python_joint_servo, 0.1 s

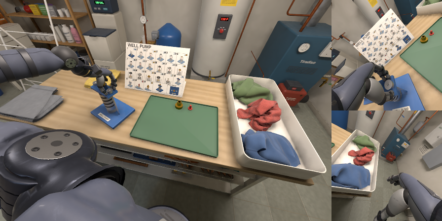R joints -21 123 22 116 89 -46 49, 516 -324 274, 0 0 -100, 100 0 0, 96, tips 15 -12 123, 21 106 124, 4 106 125, -13 107 122, -28 104 102. L joints 57 119 -68 117 90 -41 18, 358 555 199, 0 0 -100, -98 -22 0, 33, tips 15 -22 124, 24 -71 125, 7 -71 125, -10 -40 66, -22 -40 59. Torso joints 715. Base. Head 36 47. Camera 115 47 586, 55 40 -73, 59 -81 0
right.servo_j([-0.365, 2.149, 0.376, 2.029, 1.551, -0.811, 0.859])
right.gripper.move(0.096)
right.move_thumb(0.015, -0.012, 0.123)
right.move_index(0.021, 0.106, 0.124)
right.move_middle(0.004, 0.106, 0.125)
right.move_ring(-0.013, 0.107, 0.122)
right.move_little(-0.028, 0.104, 0.102)
left.servo_j([1.003, 2.084, -1.186, 2.037, 1.569, -0.722, 0.306])
left.gripper.move(0.033)
left.move_thumb(0.015, -0.022, 0.124)
left.move_index(0.024, -0.071, 0.125)
left.move_middle(0.007, -0.071, 0.125)
left.move_ring(-0.010, -0.040, 0.066)
left.move_little(-0.022, -0.040, 0.059)
torso.move(0.715)
base.move(0.000, 0.000, 0.000)
head.move(0.627, 0.822)

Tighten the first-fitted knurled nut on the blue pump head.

left.servo_j([1.003, 2.083, -1.190, 2.036, 1.568, -0.717, 0.306])
left.move_middle(0.006, -0.071, 0.125)
left.move_little(-0.021, -0.040, 0.058)
head.move(0.626, 0.822)
